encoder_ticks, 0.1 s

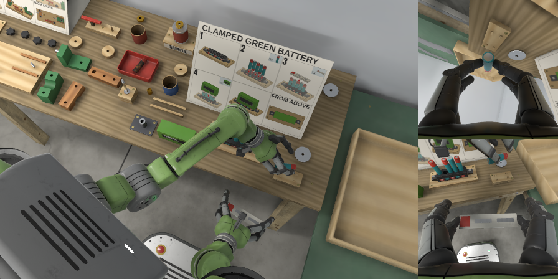R joints -47 -68 36 118 116 70 -42, 332 -152 976, 76 -7 -64, -9 -100 0, 126, tips 18 -74 147, 18 74 147, -18 62 146, -18 -62 146. L joints -27 17 13 68 64 -87 -102, 522 -198 968, 8 -71 -70, 90 36 -26, 13, tips 18 13 147, 18 -15 147, -18 -36 146, -18 36 146. Torso joints 836. Base. Camera 104 -155 2087, 32 17 -93, 45 -89 -1
1508,1279,2453,3388,3363,2843,1571,126,18,-74,147,18,74,147,-18,62,146,-18,-62,146,1737,2246,2200,2820,2771,1055,883,13,18,13,147,18,-15,147,-18,-36,146,-18,36,146,836,0,0,2048

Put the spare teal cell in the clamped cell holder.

1508,1279,2454,3388,3362,2844,1571,126,18,-74,147,18,74,147,-18,45,148,-18,-44,148,1766,2222,2239,2832,2808,998,1069,0,18,4,143,18,0,141,-18,-36,146,-18,35,146,836,0,0,2048
